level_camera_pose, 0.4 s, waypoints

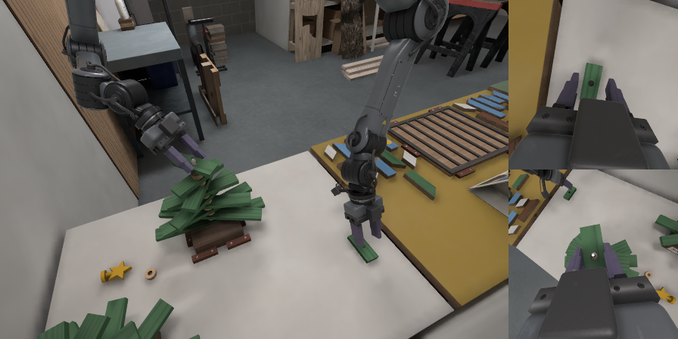R -175 384 426, 63 72 -30, -44 0 -90, 39. L 293 629 335, 20 87 -46, -91 0 -41, 52. Base. Camera 696, -4 70 71, 100 6 0
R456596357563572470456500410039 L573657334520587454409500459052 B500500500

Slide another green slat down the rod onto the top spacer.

R456600356563572470456500410052
